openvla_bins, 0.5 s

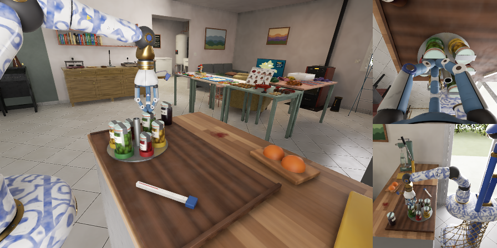R -152 -64 731, -3 93 38, 11 38 -92, 3, tips 0 -8 147, 8 5 147, -9 5 147. Base. Camera 366, 3 -92 -38

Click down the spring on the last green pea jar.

128 134 130 128 128 128 0 128 133 126 123 125 126 132 125 126 128 128 128
